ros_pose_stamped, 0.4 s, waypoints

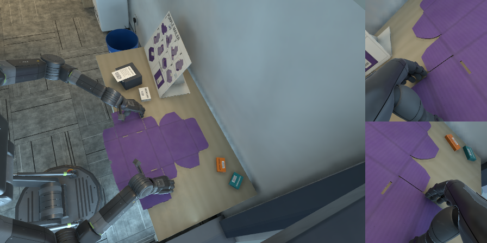R 575 -197 800, -9 -1 -100, 99 9 -9, 87, tips 15 -4 125, 21 98 126, 4 99 125, -12 98 122, -28 98 106. L 538 198 799, -10 0 -100, -99 -10 10, 87, tips 15 4 125, 21 -98 125, 4 -98 125, -12 -98 122, -28 -97 106. Base. Camera 460 -434 1862, 27 44 -86, 94 -30 14
right_pose: {position: {x: 0.5754, y: -0.1973, z: 0.7996}, orientation: {x: -0.672, y: -0.739, z: 0.034, w: 0.032}}
right_gripper: {position: 0.0871}
right_thumb: {thumb_x: 0.0151, thumb_y: -0.0039, thumb_z: 0.1246}
right_index: {index_x: 0.0206, index_y: 0.0976, index_z: 0.1255}
right_middle: {middle_x: 0.0040, middle_y: 0.0989, middle_z: 0.1254}
right_ring: {ring_x: -0.0124, ring_y: 0.0983, ring_z: 0.1217}
right_little: {little_x: -0.0282, little_y: 0.0981, little_z: 0.1055}
left_pose: {position: {x: 0.5375, y: 0.1985, z: 0.7993}, orientation: {x: 0.740, y: -0.671, z: -0.035, w: 0.034}}
left_gripper: {position: 0.0867}
left_thumb: {thumb_x: 0.0152, thumb_y: 0.0038, thumb_z: 0.1246}
left_index: {index_x: 0.0207, index_y: -0.0980, index_z: 0.1254}
left_middle: {middle_x: 0.0041, middle_y: -0.0978, middle_z: 0.1250}
left_ring: {ring_x: -0.0124, ring_y: -0.0981, ring_z: 0.1216}
left_little: {little_x: -0.0277, little_y: -0.0966, little_z: 0.1063}
base: {forward: 0.0000, left: 0.0000, turn_left: 0.000}

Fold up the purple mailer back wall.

right_pose: {position: {x: 0.5618, y: -0.1988, z: 0.7974}, orientation: {x: -0.673, y: -0.738, z: 0.039, w: 0.037}}
right_gripper: {position: 0.0858}
right_thumb: {thumb_x: 0.0152, thumb_y: -0.0041, thumb_z: 0.1246}
right_index: {index_x: 0.0208, index_y: 0.0971, index_z: 0.1258}
right_middle: {middle_x: 0.0040, middle_y: 0.0959, middle_z: 0.1253}
right_ring: {ring_x: -0.0125, ring_y: 0.0981, ring_z: 0.1217}
left_pose: {position: {x: 0.5260, y: 0.1975, z: 0.7981}, orientation: {x: 0.737, y: -0.674, z: -0.040, w: 0.038}}
left_gripper: {position: 0.0862}
left_thumb: {thumb_x: 0.0153, thumb_y: 0.0042, thumb_z: 0.1246}
left_index: {index_x: 0.0209, index_y: -0.0973, index_z: 0.1250}
left_middle: {middle_x: 0.0041, middle_y: -0.0973, middle_z: 0.1252}
left_ring: {ring_x: -0.0124, ring_y: -0.0983, ring_z: 0.1216}
left_little: {little_x: -0.0271, little_y: -0.0981, little_z: 0.1055}
